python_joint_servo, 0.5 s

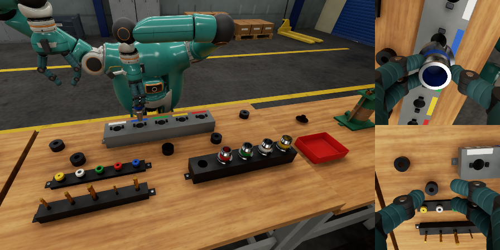R joints 29 132 26 114 -41 96 133, 333 -288 273, 0 0 -100, 0 100 0, 29, tips 0 -24 145, 12 22 146, -12 22 146. L joints 140 34 -78 102 -63 88 -68, 350 -75 181, 1 1 -100, -97 -24 -2, 25, tips 0 21 145, 12 -22 146, -12 -22 146. Torso joints 408. Base. Camera 969 -61 549, -74 22 -63, 26 96 3
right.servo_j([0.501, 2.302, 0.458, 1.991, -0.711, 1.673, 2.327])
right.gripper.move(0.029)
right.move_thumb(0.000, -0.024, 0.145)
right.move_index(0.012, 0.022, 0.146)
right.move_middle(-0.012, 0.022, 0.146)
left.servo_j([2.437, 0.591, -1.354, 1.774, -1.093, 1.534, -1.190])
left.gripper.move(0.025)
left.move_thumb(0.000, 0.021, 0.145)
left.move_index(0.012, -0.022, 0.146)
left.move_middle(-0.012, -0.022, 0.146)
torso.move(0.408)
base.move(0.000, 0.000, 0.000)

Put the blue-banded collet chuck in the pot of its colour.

right.servo_j([0.504, 2.301, 0.458, 1.992, -0.711, 1.674, 2.328])
right.move_index(0.012, 0.023, 0.146)
right.move_middle(-0.012, 0.023, 0.146)
left.servo_j([2.427, 0.571, -1.387, 1.795, -1.123, 1.490, -1.161])
left.gripper.move(0.010)
left.move_thumb(0.000, -0.006, 0.132)
left.move_index(0.012, 0.001, 0.137)
left.move_middle(-0.012, 0.001, 0.137)
